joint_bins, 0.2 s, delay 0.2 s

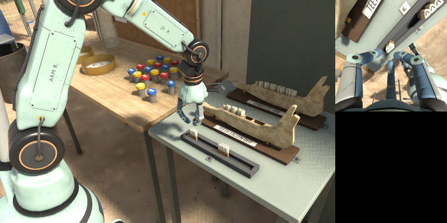R joints 10 15 109 6 47 148, 420 -66 103, -2 4 -100, -95 -32 0, 25, tips 0 -32 147, 13 8 147, -13 7 147. Torso joints 201. Base. Camera -70 -625 647, 47 68 -56, 78 -62 -10

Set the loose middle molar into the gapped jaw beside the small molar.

128 130 129 128 125 130 46 128 128 128 128 128 128 128 128 128 128 128 128 128
